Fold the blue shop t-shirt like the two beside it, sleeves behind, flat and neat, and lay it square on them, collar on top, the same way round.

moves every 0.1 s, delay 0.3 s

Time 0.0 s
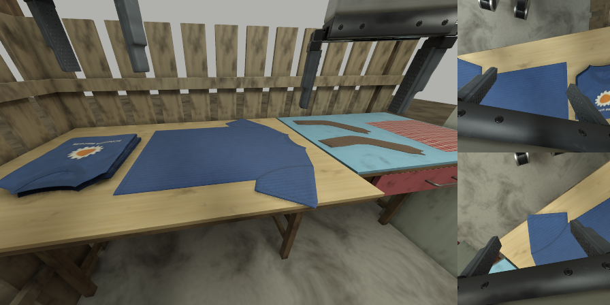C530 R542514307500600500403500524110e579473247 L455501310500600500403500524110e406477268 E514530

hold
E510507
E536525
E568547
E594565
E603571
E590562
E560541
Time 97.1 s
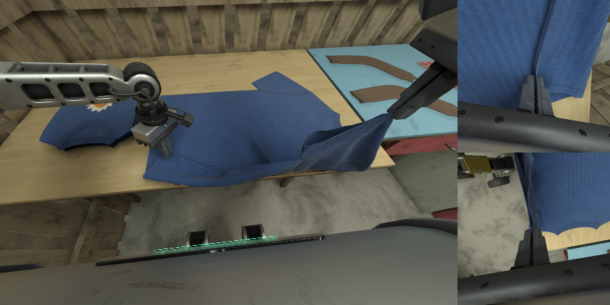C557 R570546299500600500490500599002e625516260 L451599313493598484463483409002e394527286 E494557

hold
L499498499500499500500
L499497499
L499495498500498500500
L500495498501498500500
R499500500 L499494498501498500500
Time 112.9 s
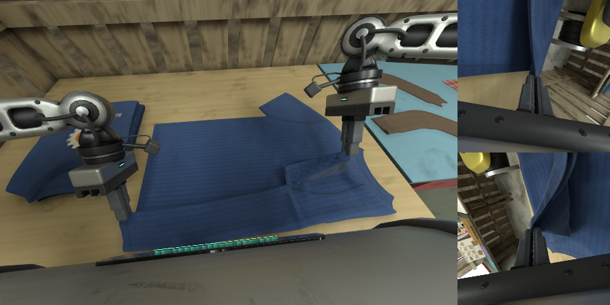C557 R566569293508573432492569572002e614514283 L443587265507576436508435424002e377529265 E494557

R503486478502500500500 L501495492
R503489479502500501500 L501496493501500500500
R503490480 L500496494501500500500
R503491481501500500500 L500497494501500500500e498494497
R503492482 L501497494501500500500e498496497
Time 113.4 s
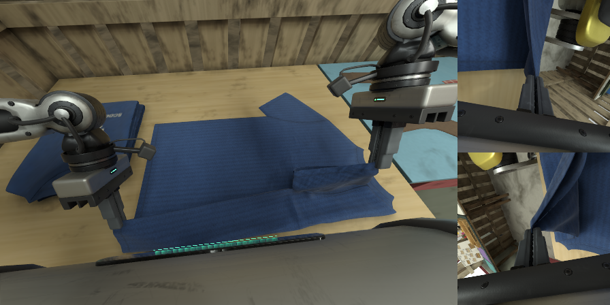C557 R567561280508577436492564576002e621516272 L443584260506579438509438422002e376528263 E494557

R503493483 L501497495e498498498
R502495484500500500500 L500498495501500500500
R502495485501500500500 L500498495
R502496486e504502488 L501499496
R502497488e504498488 L501499497501500500500
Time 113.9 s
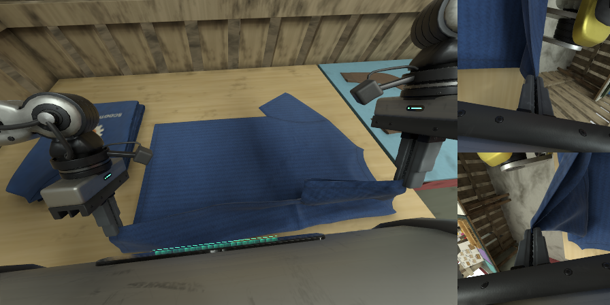C557 R569557270508578437492563577002e624518264 L443582257506580440509440421002e375526261 E494557

R501498490e504497489 L500499497
R501498491501500500500e503500491 L500499497
R501499492e502502493 L500500498
R501500494e502501494 L500500498
R500500497e502500496 L500500499
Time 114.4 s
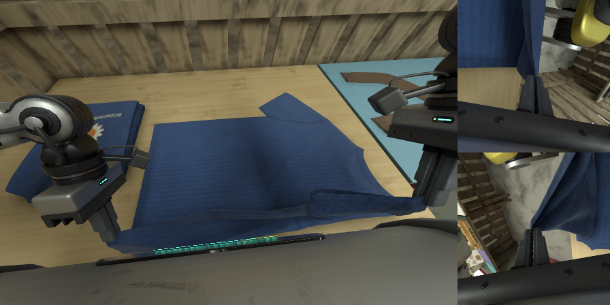C557 R570555264508579439492562578002e626518259 L444581255506581441509441420002e375526260 E494557

Re501500499
hold
hold
hold
hold
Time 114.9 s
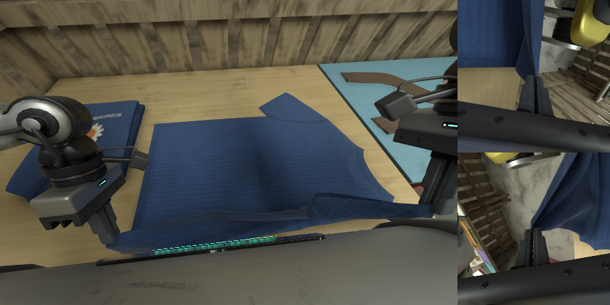C557 R570555262508579439492562578002e626519257 L444581255506581441509441420002e375526259 E494557

hold
R500500503 L500501500
R500501505 L500501501
R499502507 L500501502
R499503508 L500501503
R499503510 L500502503
R499504512500500501500 L500502503
R499504513e497498509 L500502503499500500500
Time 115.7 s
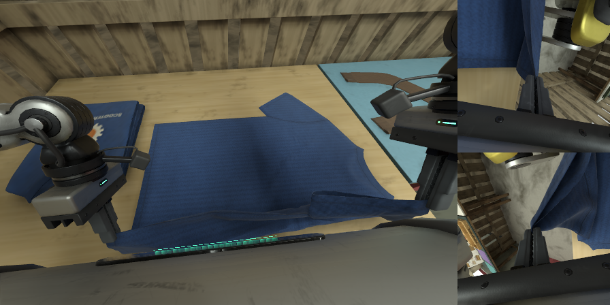C557 R570555265508578439492562578002e625516259 L444582255506581441509441420002e375526260 E494557

R498505513499501500500 L500503504
R498507514 L500503504
R498507515 L500503504
R498508516 L500503504499500500500
R498509517499500500500 L500504505
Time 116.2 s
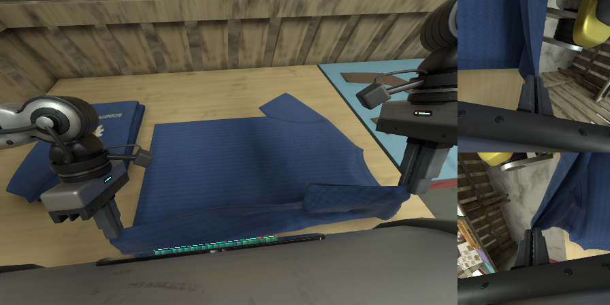C557 R569558271507578437492563577002e623514264 L444583257506580440509440421002e375527261 E494557

R498509518 L499505506
R498510518499500500500 L499505506499500500500
R498511518498500500500 L499504505
R497513519497500500500e488492519 L500505506498500499500
R497515520497500500500 L500506507498500499500
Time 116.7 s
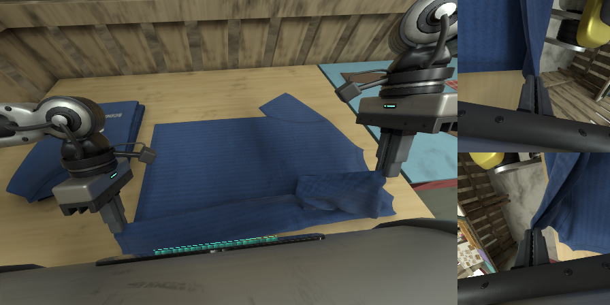C557 R568563281507577436492564576002e619510272 L444585260506579439509439421002e376528263 E494557

R497515519497500500500 L499506507498500500500
R497516518497500500500 L499506506498500500500
R497517518497500500500 L499506506498500500500
R497517516497500499500 L499506506498500500500
R498517514497500499500 L499506505498500500500
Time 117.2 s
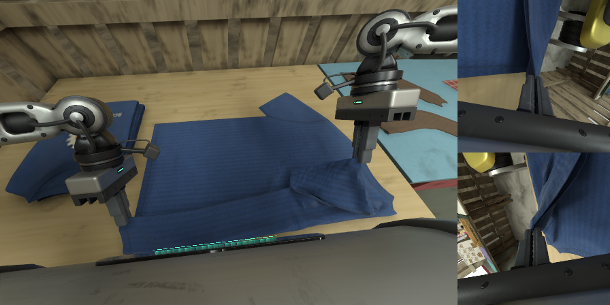C557 R566570291507573432492569572002e612508283 L443588264507577437508436423002e378529266 E494557

R498517513497500500500 L500507504498500500500
R498517511e491512513 L500506504498500500500
R498516510499500500500e493514511 L500506504
R499516509499500500500e493512510 L499506503499500499500
R499516508499500500500e491507510 L499506503498500499500
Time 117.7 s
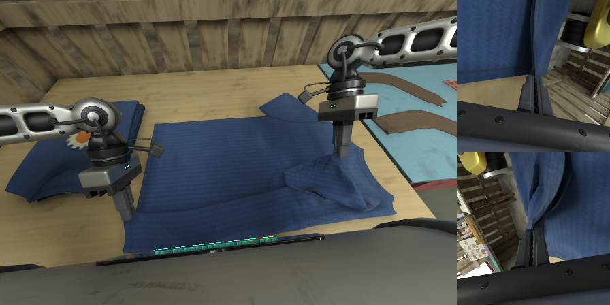C557 R565579299507568427493573568002e606512292 L443592266507574434508433426002e379531268 E494557

R499515507499500500500 L500505503
R499514506 L500505502
R499513505499500500500 L500504502499500500500
R499512504 L500504502
R499511504499500500500 L500504502499500500500
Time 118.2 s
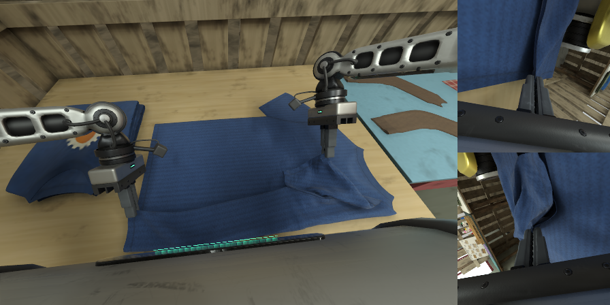C557 R564588303507567426493575566002e602517297 L443595268508573432508431428002e380533269 E494557

R500510503 L500504501
R500509502499500500500 L500503501499500500500
R500508501 L500503501
R500506501
R500503501 L500501500
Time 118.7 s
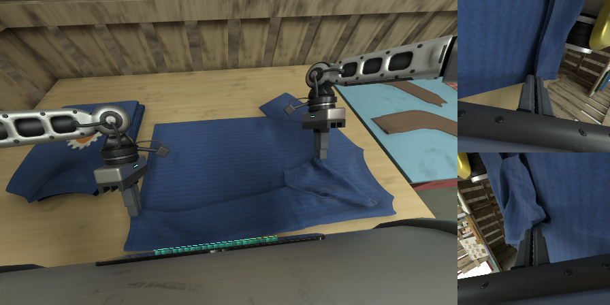C557 R564594305507565425493576565002e599520300 L443597269508572431508430429002e381534270 E494557

hold
hold
hold
R500495500 L500498500
R500490500501500500500 L500497499
R500486499502500500500 L499495499
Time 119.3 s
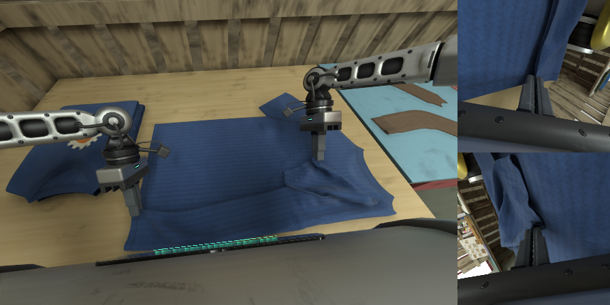C557 R564596306507565424493576565002e598521301 L443598269508571430508430429002e381534271 E494557

R500484499503500500500 L499494499
R500480498503500500500 L500494499501500500500
R501478497503500500500 L500493498
R501476496504500500500 L500492497501500500500
R501475495504500500500e510484487 L500492496501500501500
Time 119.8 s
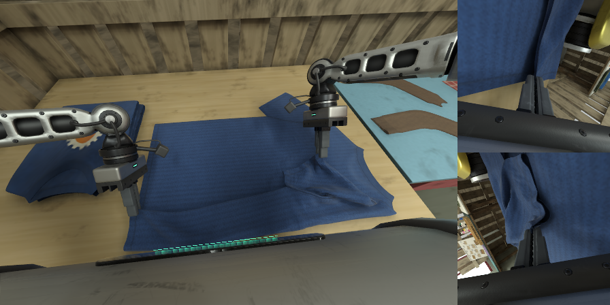C557 R564590306507568427493573568002e601517297 L442595269508572431508430429002e380533270 E494557

R501474493505499500500 L500491496
R501474492505499500500 L500491496501501500500
R501475492506500501500 L500491495502500500500
R502476490506500501500 L501492495502500500500
R502477487507500501500 L501492495503500500500
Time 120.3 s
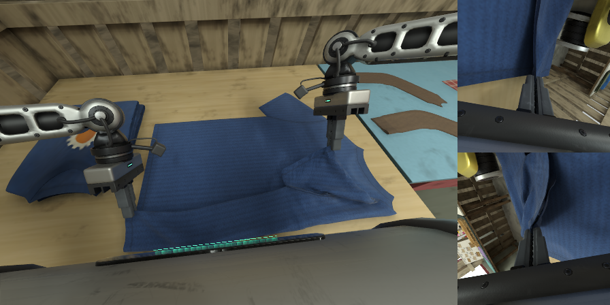C557 R564576303508574433492567574002e607510290 L443591267507573432508432427002e379531268 E494557

R502478485508500501500 L501493494503500500500
R503480481508500501500 L500493493503500500500
R503482480507500501500 L500493493503500501500
R503484479506500500500 L501494493503500501500e497493496
R503486480506500500500 L501495494502500500500
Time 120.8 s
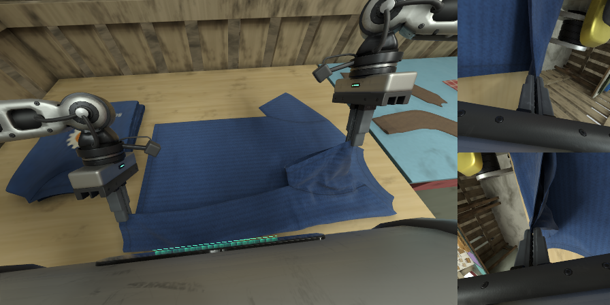C557 R565565297507582443491558581002e614508280 L443587264507576436508435424002e378529265 E494557

R503488482505500501500e511504479 L501496494502500500500
R503490483504500501500 L501496495
R502492486504500500500 L500497496501500500500
R502494490503500500500 L500498497501500500500
R501497494 L500499498
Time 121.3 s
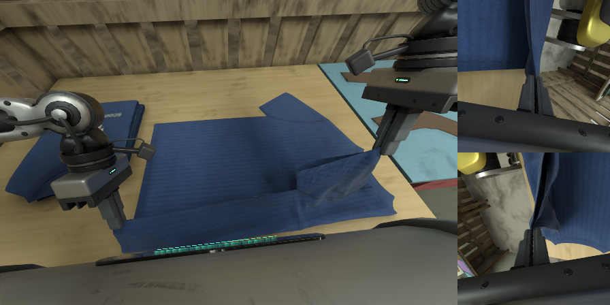C557 R567556285505589454490546588002e622511266 L443584260506580440508440421002e376526262 E494557

hold
hold
hold
hold
hold
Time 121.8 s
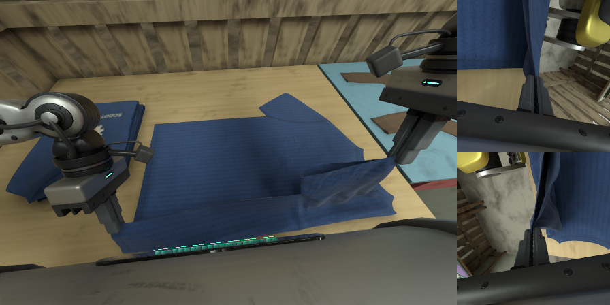C557 R568554281505590457490543590002e623513264 L443583259506580441508441420002e376526262 E494557

R500499501 L500500501
R500499502 L500500502 B498500500
R500500503 L500500503 B497500500
R500500504 L500500503 B496500500
R499500505 L499500505 B495500500
R499500506 L499500506 B494500500
R499500507 L499500507 B493500500
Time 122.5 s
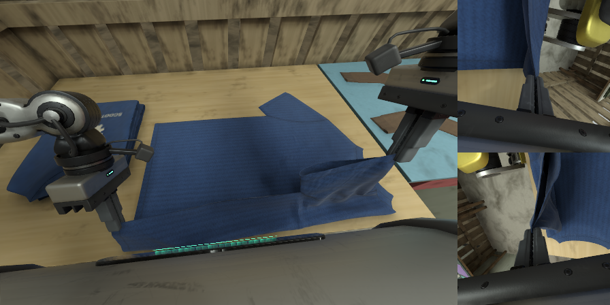C557 R568554283505590457490543590002e623512264 L443583260506580441508441420002e376526262 E494557

R499500509 L499500509 B492500500
R499500510 L499500510 B491500500
R499500510 L499500510 B490500500
R499500511 L499500511 B489500500
R499500512 L499500512 B488500499
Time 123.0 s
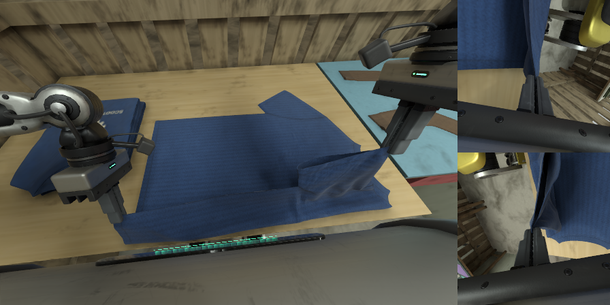C557 R567554287505590457490543590002e622510267 L443583265506580441508440420002e377526264 E494557

R499500513 L499500513 B487500499
R499500513501500500500 L499500513 B486500500
R499500514 L498500514 B485500500
R498500515 L498500515 B485500500
R498500516 L499500515 B485500500
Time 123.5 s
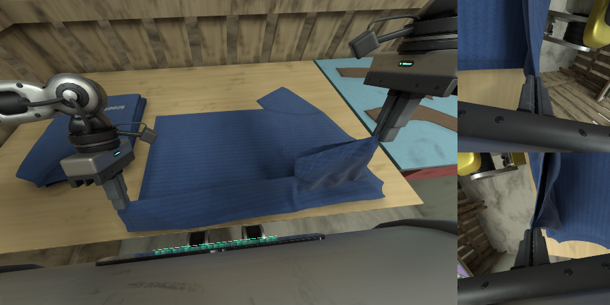C557 R567554294505590457490543590002e619508271 L442583271506580441508440420002e378526267 E494557

R498500516e493492509 L499500516 B484500500
R498500516e492492509 L498500517 B484500500
R499500516e492493509 L498500517 B484500500
R499500517 L498500517 B483500500
R498500517 L498500517 B483500499
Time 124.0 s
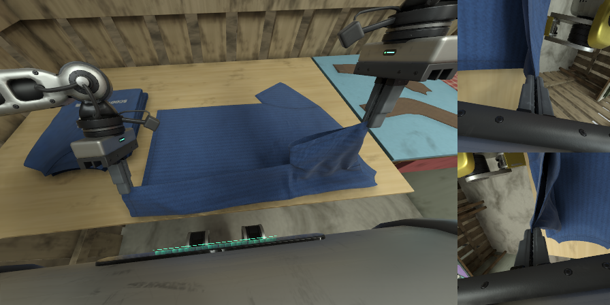C557 R566554301505590458490543590002e616505276 L441583279506580441508440420002e380526271 E494557

R498500517 L499500517 B483500499
R498500518 L498500517 B483500500
R498500517 L498500517 B483500500
R498500516 L498500516e506497508 B483500500
R499500517 L499500516e506497508 B483500500
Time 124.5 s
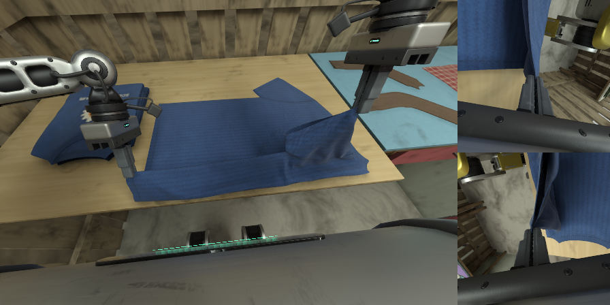C557 R565554311505590457490543590002e611502282 L440583289506580441508440420002e384526275 E494557

R499500517 L498500517e507499507 B484500500
R498500516 L498500516e507500508 B484500500
R498500515 L498500516e507500508 B484500500
R499500514 L499500515e506500507 B485500499
R499500514 L499500514e507498506 B486500499
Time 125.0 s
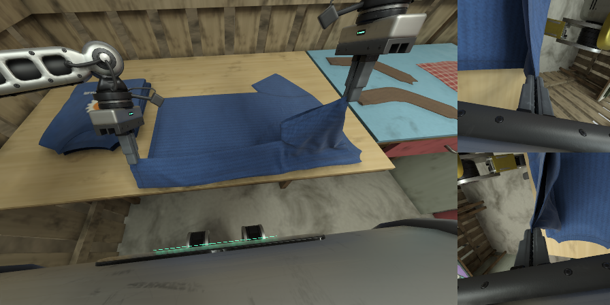C557 R564554320505590458490543590002e606501287 L439583298506580441508440420002e387526279 E494557

R499500515 L499500514e506498506 B487500500
R498500513 L498500513e506500506 B487500500
R498500512 L499500512 B488500500
R499500511 L499501511 B489500500
R500500510 L499501510 B490500500
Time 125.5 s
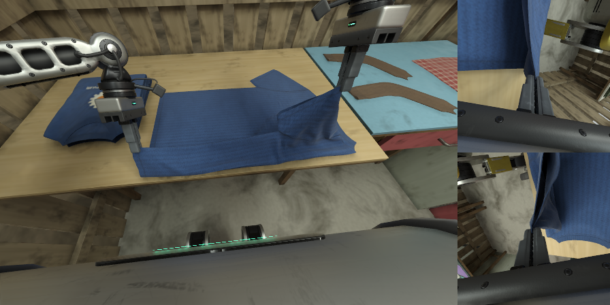C557 R563553328505590458490543590002e601500292 L439583306506580441508440420002e391525283 E494557

R499500509 L499500509 B490500500
R499500508 L499499508 B491500500
R499500507 L499500507 B493500500
R499500506 L500500506 B494500500
R500500506 L500500505 B495500500
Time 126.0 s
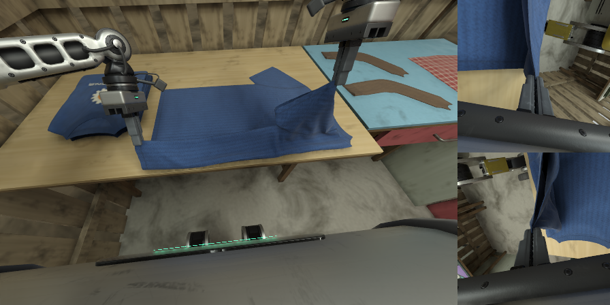C557 R562554333505590458490543590002e598500296 L438583311506580441508440420002e394526286 E494557

R500500504 L500500504 B496500500
R500500503 L499500503 B497500500
hold
L500500501
hold
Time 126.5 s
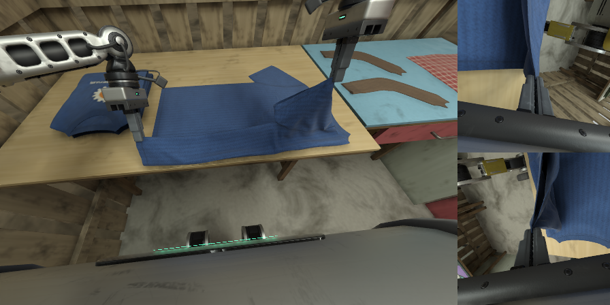C557 R562554336505591458490543590002e596501297 L438583314506580441508441420002e395526287 E494557

hold
hold
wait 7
R500498498 L500499499501500500500
R501495495501500500500 L500499497502500500500
R501493493 L501498495503500500500
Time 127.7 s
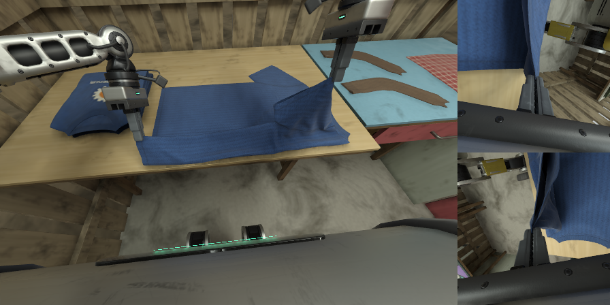C557 R562554336505591458490542590002e596501297 L438583314506580441508441420002e395526287 E494557

R501492492502500500500 L501497494503500500500
R501491490 L500497494503500500500
R501491489502500501500 L500497493503500501500
R502491487 L501497492504500501500
R502492485502500501500 L501497491505499500500
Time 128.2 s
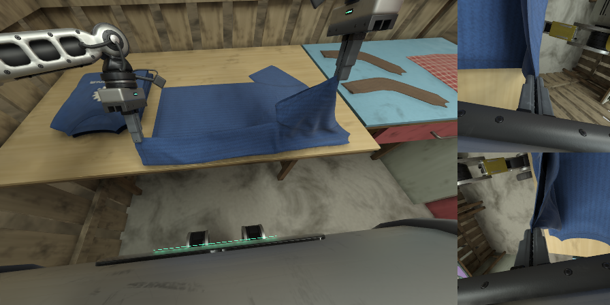C557 R563550332505591460490540591002e599499294 L438582312506583445508445417002e392525284 E494557

R502492484502500500500 L500498491505499500500
R502493483502500500500 L501498491506500500500
R503495481502500501500 L501498491506500501500
R503497479503500501500 L501499491506500501500
R503500478 L501500491506500501500
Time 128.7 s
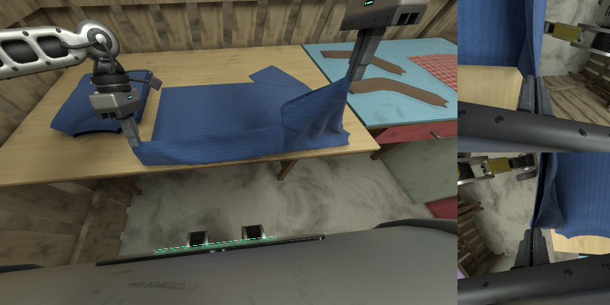C557 R564546324505593464490537592002e605498287 L438581307506588453509453412002e388523279 E494557

R503502477e512503485 L501501492506500500500
R503505474e513504483 L501501492506500500500
R504507473 L501501492506500501500
R504510472 L501501492506500501500
R504511473 L501501492506500501500
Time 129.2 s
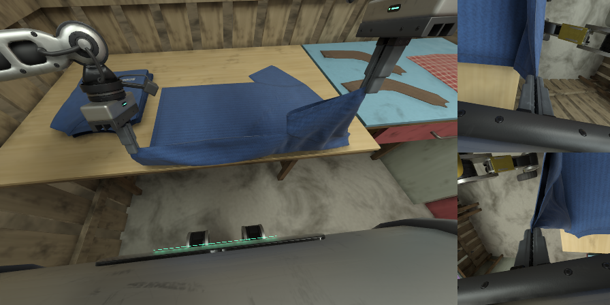C557 R565546311504594466490534593002e613501278 L439581302504593463510463408002e383522274 E494557

R503511474 L501501492505500500500
R503512475 L501501493505500500500
R503512477499500500500 L500502494505500501500
R503512478498500500500 L500502494505500501500
R502513480 L501502494504500500500
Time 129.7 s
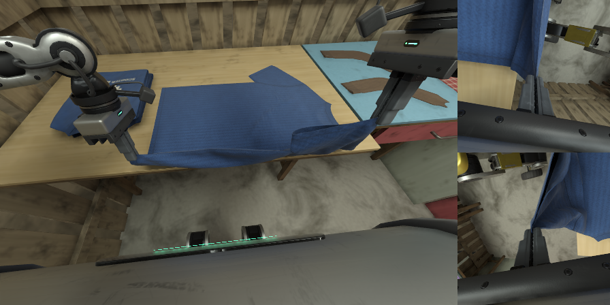C557 R567552297504594466490534593002e620508269 L440581298503596473510473404002e380522269 E494557

R502514482498500500500 L501502494503500500500
R502514483 L500503494503500501500
R502514484499500500500 L500503495503500501500
R502513486499500499500 L500503495503500500500
R501512488 L500503496
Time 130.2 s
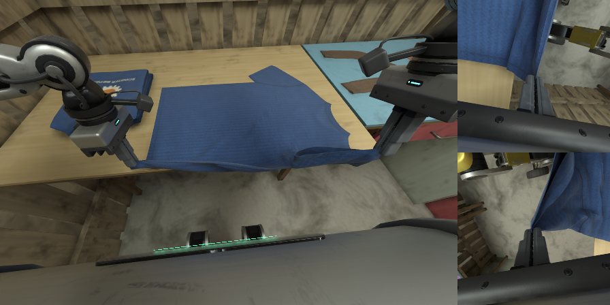C557 R569559287504593464490537592002e623514264 L440582295502598480511480403002e378522267 E494557

R501511490499500500500 L500503497502500500500
R501510491 L501502497502500500500
R501509492499500500500 L501501498502500500500
R501507494 L500501498
R500504497 L500501499
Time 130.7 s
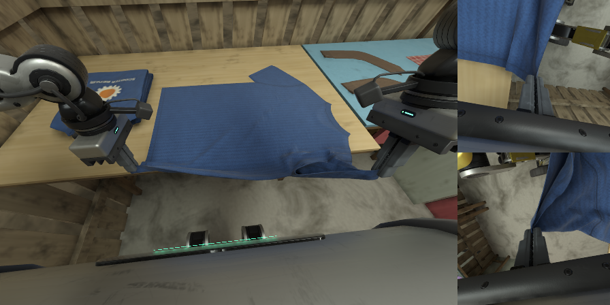C557 R569566280504592462490538592002e626520259 L440584292502599485511485402002e377523264 E494557

hold
hold
hold
hold
hold
hold
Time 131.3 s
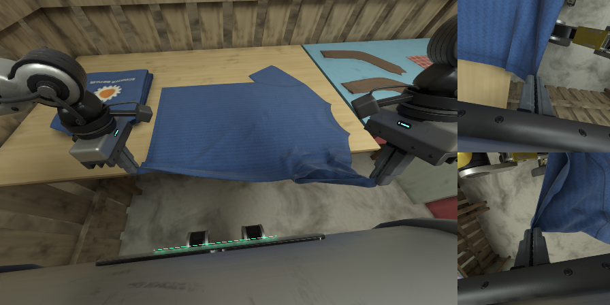C557 R570568278505592461490539592002e626522258 L440584292502599486511486402002e377523264 E494557

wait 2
R500497503 L500499501
R499493507 L500499502
R499491511501500500500 L499498503499500500500
R499490513 L499498503497500500500
R498488514501500501500 L500497504497500500500
R498487516e496487509 L500497505497500500500
R498486518502500500500e494483510 L499497505497500500500
R497485519502500500500 L499497505497499500500
